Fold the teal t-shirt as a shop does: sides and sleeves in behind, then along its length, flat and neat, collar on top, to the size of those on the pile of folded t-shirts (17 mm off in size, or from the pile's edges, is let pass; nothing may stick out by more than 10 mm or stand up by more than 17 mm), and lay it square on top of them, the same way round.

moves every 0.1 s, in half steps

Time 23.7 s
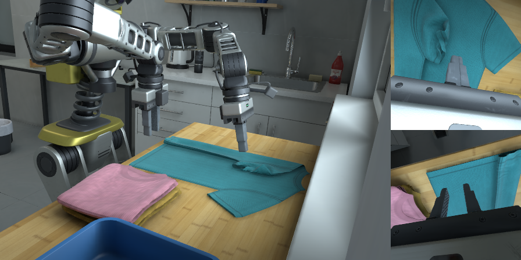C518 R473575470503600506542493590029e442499403 L536577452520597487457497410000e518511530

R491490470 L544508548504500498500
R492490468497500503500 L542512544504498498500
R492490465496500502500 L538514538
R494488462 L538520536
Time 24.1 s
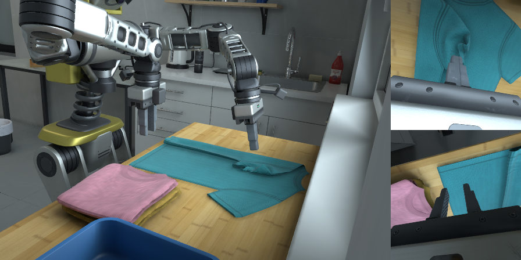C518 R471572463502600504542496591029e435499400 L545580462522597489458499409000e522512538

R494488462496500502500 L536526532
R496490463 L531532525
R499490463e465498490 L526536518
R500490462497500500500e466496491 L513536506
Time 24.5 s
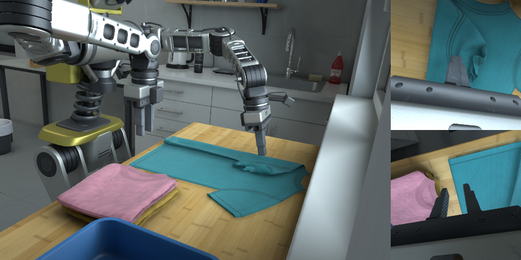C518 R470570454501600502542497591029e427499397 L552587468522597489458499409000e523515542

R500488462496500502500 L501530493
R500490462 L491520482
R501492460 L487512474501500498500
R503492461 L485506465
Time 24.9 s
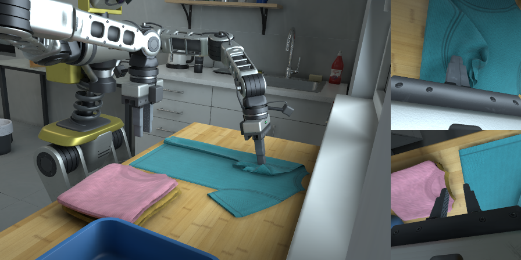C518 R470568446500600501542499591029e420500395 L551591464522597490458500409000e522519538

R504492463497500500500 L483502458
R506494464 L479500455498500499500
R508494465 L479500453
R509494466 L481500454498500499500
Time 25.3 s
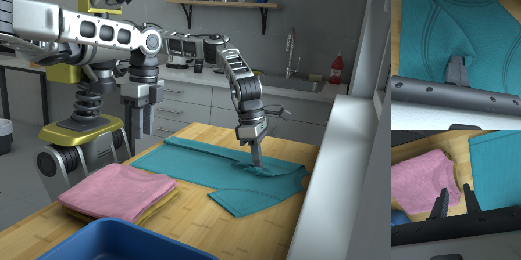C518 R471566438500600500542500591029e415502394 L547592455523597489458500409000e517521528

R512496466 L481500457497500497500
R515496466 L483500458
R516496467498500499500 L484500459496502499500
R518496468500500497500 L485500465
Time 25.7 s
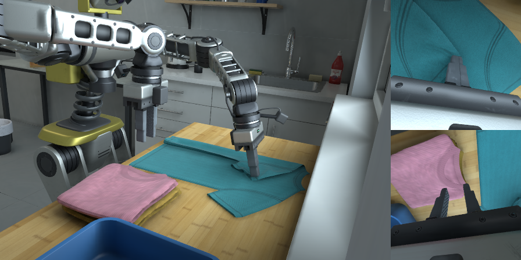C518 R474565430500600499542500591029e413503393 L543592445524596487457498410000e511523520

R518496468500500497500 L488498470496500499500
R519496469 L488492477497500500500
R520498472498500499500e502492501 L487486484
R519498477 L486478489497502500500
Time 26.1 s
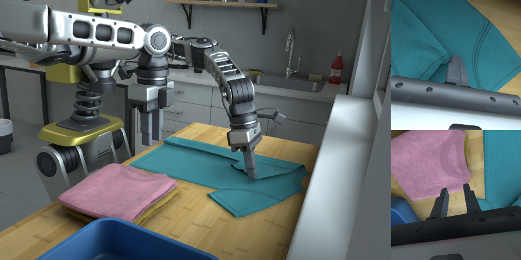C518 R479564423502600499542500591029e412503393 L540590440523596486457497410000e508523516

R518498478498500499500 L485470493
R515498478 L487466497499500502500
R513500480500500497500 L486470499
R509500489 L493482499
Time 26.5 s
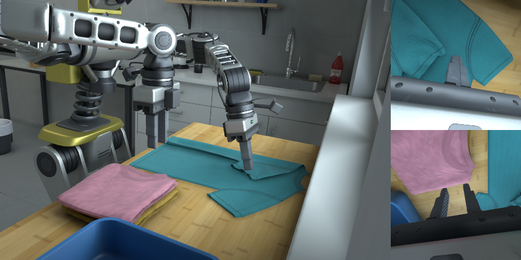C518 R482564419503600499542500591029e413502394 L536583439523596484457495410000e509519517

hold
hold
hold
R509500492498500499503 L485490519502500501532
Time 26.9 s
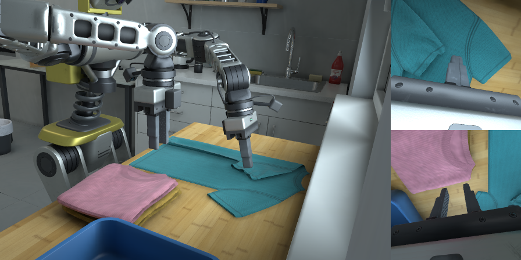C518 R483564418503600499542500591029e413502394 L536583439522596484457495410000e509518517

R519500482 L467478538502500504500e532460541
R526502480 L458472546503500505500e530456542
R530502478 L451474548505498507500
R534504476 L444476547507498508500
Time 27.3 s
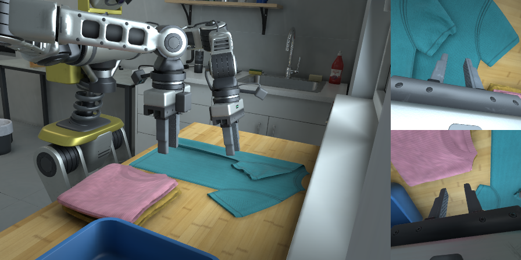C518 R489564413504600498542500591032e417502394 L526577449519597487457496410032e515510526

R537506476498500499500 L437478547507500508500
R540508478 L432480546507500508500
R543508478500500497500 L427484544508500509500
R547510479 L419492540508500509500
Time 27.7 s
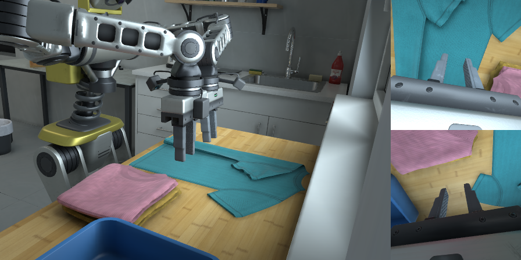C518 R498566408505600498542500591032e424503395 L510573459513599492457498410032e518504532

R551514482 L413500535507500511500
R558520488 L405506526507498511500
R565528496e564506523 L395512516508500512500
R567534503 L394516507508500512500
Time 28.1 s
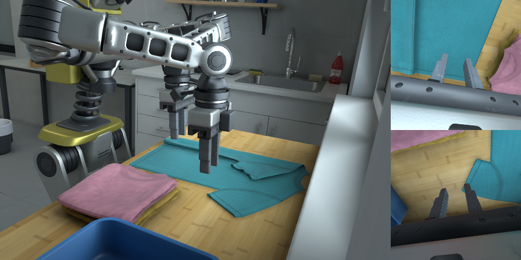C518 R512571406505600498542500591032e436504399 L489575464505600497458500409032e517504530

R565536506 L401520502507500511500
R552538508 L414522498504500508500
R541538510 L430524495502500507500
R529538508 L449526493e478510470
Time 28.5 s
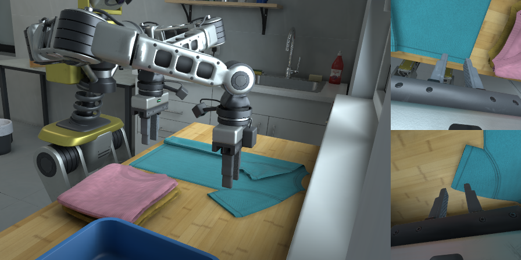C518 R522580408505600498542500591032e448509405 L471580463500600500458500409032e512507522

R519538508 L464532494
R515536507 L472536493
R512536507 L478538492
R508534506 L485536493
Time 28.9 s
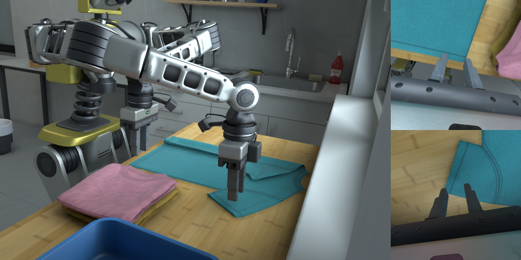C518 R525588410505600498542500591032e453514408 L465588462500600500458500409032e508510517

R505528504 L491532495
R503518503 L495518496
L498506499
hold
L500500500
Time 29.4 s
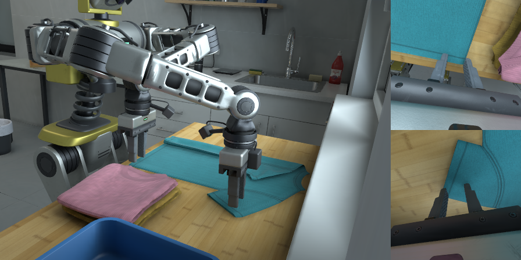C518 R526591411505600498542500591032e454516408 L464591461500600500458500409032e507513515

hold
R500504500 L500504500
R500508500 L500510500
R497512500 L500512500
R497514500 L500512500
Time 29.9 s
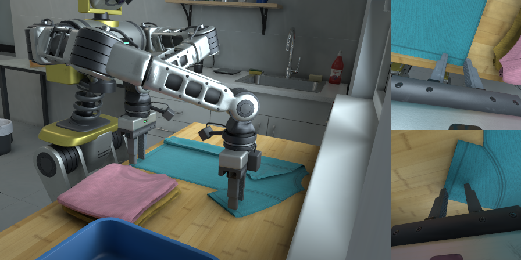C518 R526593411505600498542500591032e454516408 L464593461500600500458500409032e507514515

R500514500 L500512500
R500510500 L500512500
R500506500
R500504500500500500497
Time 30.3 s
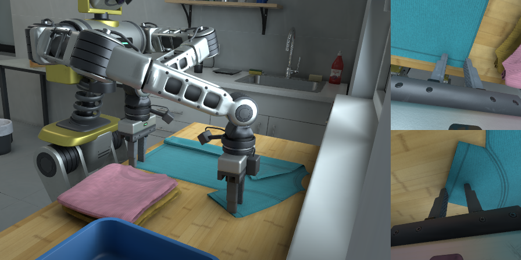C518 R526595411505600498542500591032e454518408 L464595461500600500458500409032e506515515

R500502500500500500496
hold
R500502500500500500503
hold
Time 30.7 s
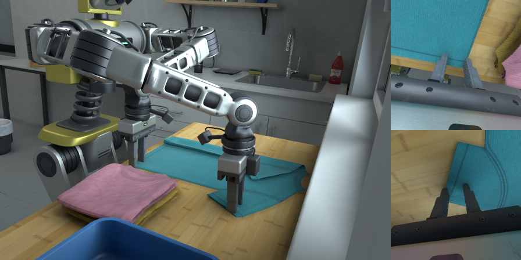C518 R526595411505600498542500591031e454518408 L464595461500600500458500409032e506515515

hold
hold
R502502504500500500490 L502504504500500500490
R502502507500500500490 L505504507
R503502505 L503502505
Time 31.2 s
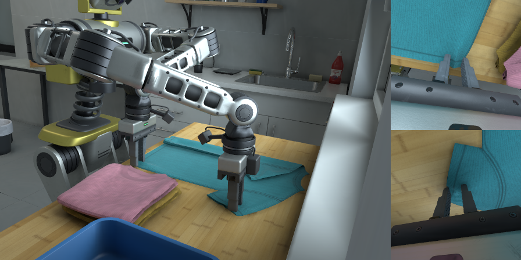C518 R526595411505600498542500591022e454518409 L465595462500600500458500409022e507515515

hold
hold
hold
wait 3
R502502504500500500490 L503504505500500500490
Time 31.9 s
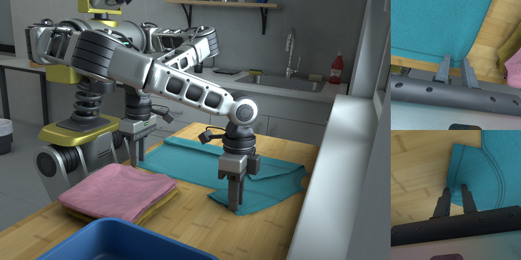C518 R526595412505600498542500591019e455518409 L465595462500600500458500409017e507515515

R504502508500500500490 L504504508500500500490
R503502505500500500503
L503504503500500500503
R500502500
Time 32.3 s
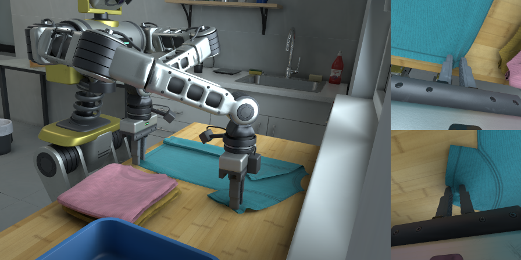C518 R527595412505600497542500591015e455518409 L465595463500600500458500409015e508515516

hold
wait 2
R502502504500500500493 L503504505500500500493
R504502508500500500493 L504504508500500500493
R503502505500500500495 L503504505500500500495
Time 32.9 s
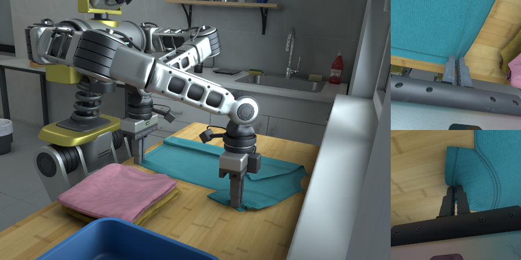C518 R527595413505600497542500591006e456518409 L465595464500600500458499409006e508514517

hold
hold
hold
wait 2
R502492501 L503500503497500500500
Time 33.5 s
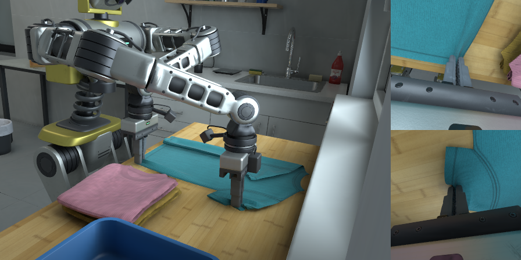C518 R527594414505600497542500591004e456518410 L466595464500600499458499409004e508514517

R502482504497500500500 L503496503496500502500
R504474508496500499500 L502492504495500503500
R505470509493502499500 L500488503492500504500
R507468513493502499500 L502486504492500504500
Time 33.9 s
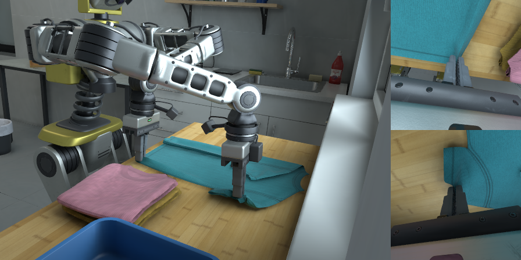C518 R528589415505600493543504590004e456514410 L466593465497600494457494410004e511513519

R509466518494500498500e508472509 L503488505491498505500
R511466522494500498500 L502488507491500505500
R513466526493502499500 L504488508489500504500
R513466531491502498500 L505488509489500504500
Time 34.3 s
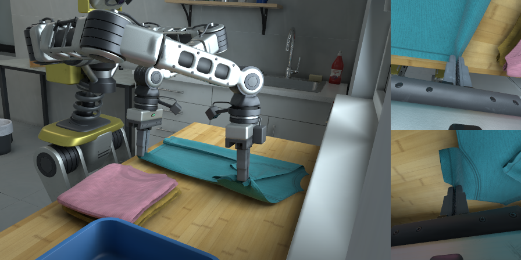C518 R530581420507599488544508589004e458509412 L467590466494599487458485410004e514512524

R515468535491500498500 L505488509488500506500
R517470539491500498500 L506488512488500506500
R521474545491502498500 L507490513488500506500
R522478546491502498500 L507490513488500506500
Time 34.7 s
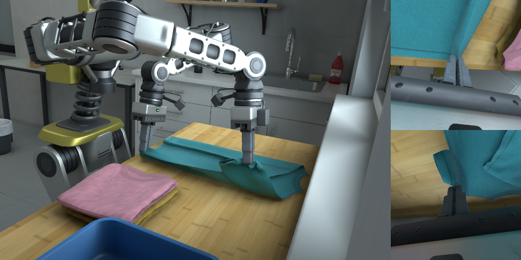C518 R534575430508598481545513588004e462505418 L468587469490597478459476412004e519511532

R522484549491502498500 L506492515489500507500
R524490550491502498500 L506494515487500507500
R526494551491500498500 L509498515487500507500
R524500553490500500500 L507500516488500506500
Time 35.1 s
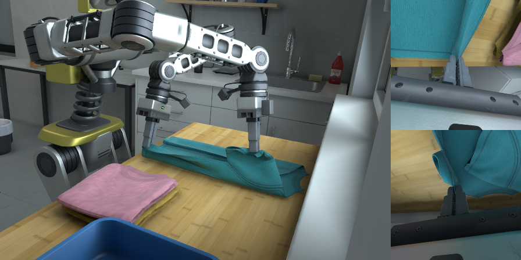C518 R540573441509596475546518587004e468503427 L470586472485594469460465415004e523512540

R524506550491502498500 L507500516488500506500
R522512546491502498500 L506502515488500506500
R521516545491500498500 L507504513488500506500
R519520541491500498500 L506504512488500506500e510510536
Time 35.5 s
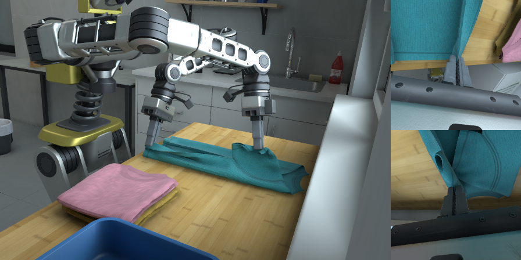C518 R544575451510594468547524585003e475506438 L471587476481590460462456419004e526515549

R517522537491502498500 L504506511489500507500e510512536
R513526531491502498500 L504508511489500507500e507516533
R513526528493500497500 L505508509489500504500
R511528522494500498500 L502506507489500504500
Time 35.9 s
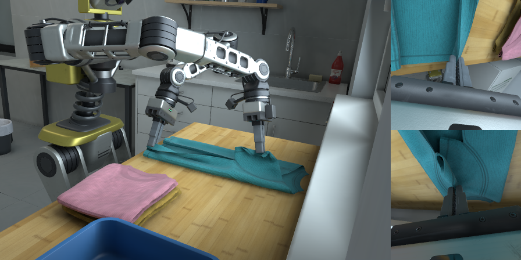C518 R547581458511592463548528583003e479510447 L472588478478585453464448423004e527518556

R509526518493500499500 L501506506491500505500
R506526515493500499500 L503508505492498504500
R506524512494502498500 L502508504492500504500
R505522507494502498500 L502506501492500504500
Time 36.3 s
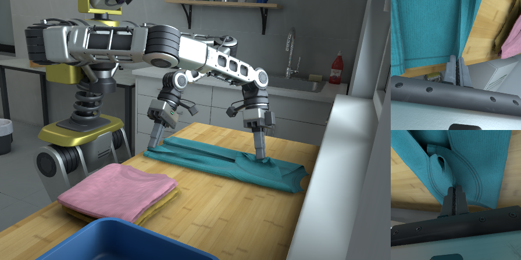C518 R549587461512590458549531581003e480515453 L472590479475581447466442426004e528522562

R502518504496500499500 L500504500495500503500
R500510503 L500502500496500502500
hold
hold
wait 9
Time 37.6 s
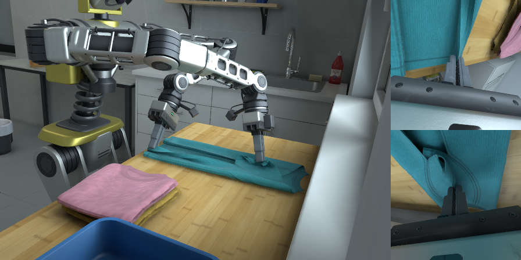C518 R549588462512589457549532581003e481517455 L473590479475580445466440428004e528524564

R500498497501500498540 L500500500503500497520
R498496496504500498500 L500498500505500497500
R498494496507498498500 L500498500507500495500
R500496497508496496500 L502498501509500492500
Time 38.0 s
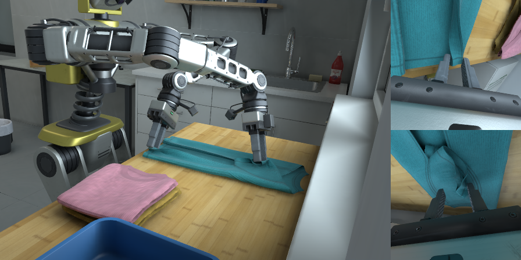C518 R549588461514590459549529582043e480515452 L473590479477582448465443426024e528523562

R500496497509496495500 L500498500510500490500
R500498497512496494500 L500500500512500489500
R500502500521494493500 L502502501517498485500
R500506503529490490500 L502502504521498483500
